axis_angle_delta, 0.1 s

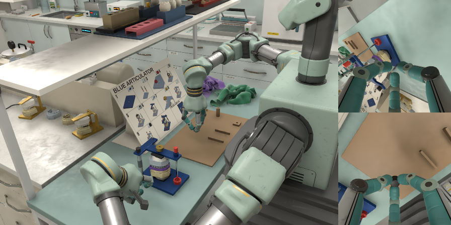R 443 -174 101, 0 0 -100, -97 -24 0, 11, tips 0 -13 146, 13 7 146, -12 6 146. L 405 229 126, 9 -66 -75, -11 74 -67, 12, tips 0 15 147, 12 -7 146, -12 -7 147. Base. Camera -81 758 763, 50 -72 -48, -84 -54 -6

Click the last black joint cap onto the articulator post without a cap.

right position: 2.2 5.8 1.9; rotation: 0.04 -0.27 -0.96 1.0; gripper: 0.0; thumb: 0.0 1.2 -0.7; index: -1.6 -1.0 -0.9; middle: 1.6 -0.8 -0.9
left gripper: 1.3; thumb: 0.0 0.0 0.0; index: 0.0 0.0 0.0; middle: 0.0 0.0 0.0
base: 0.0 0.0 0.0
